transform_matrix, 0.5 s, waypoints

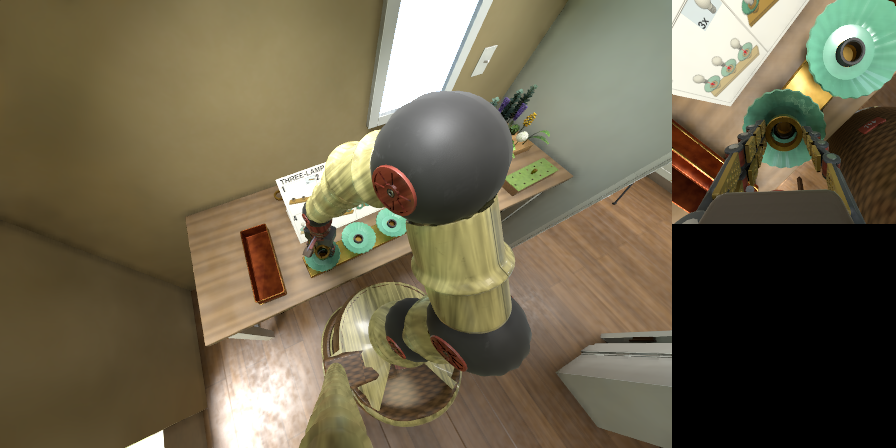R 353 161 116, 1 1 -100, -56 -83 -1, 55. Base. Camera 38 180 898, 46 -10 -88, -21 -98 0
matrix: 0.827 -0.562 0.010 0.353 -0.562 -0.827 0.008 0.161 0.004 -0.012 -1.000 0.116; gripper: 0.055
base: 0.000 0.000 0.000

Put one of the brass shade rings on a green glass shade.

matrix: 0.827 -0.562 0.010 0.351 -0.562 -0.827 0.008 0.163 0.004 -0.012 -1.000 0.106; gripper: 0.046
base: 0.001 0.000 0.000
